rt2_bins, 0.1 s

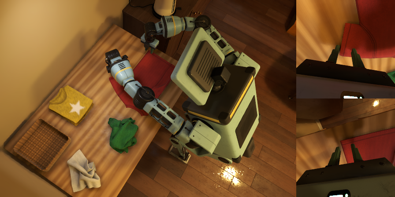R 622 -162 36, -7 0 -100, -100 -1 7, 34. L 691 129 31, -6 4 -100, -85 52 8, 38. Base. Camera 233 669 1412, 13 -36 -92, -82 -56 10

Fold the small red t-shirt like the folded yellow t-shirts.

0 128 128 122 128 128 128 177 128 128 123 128 128 128 179 128 128 128
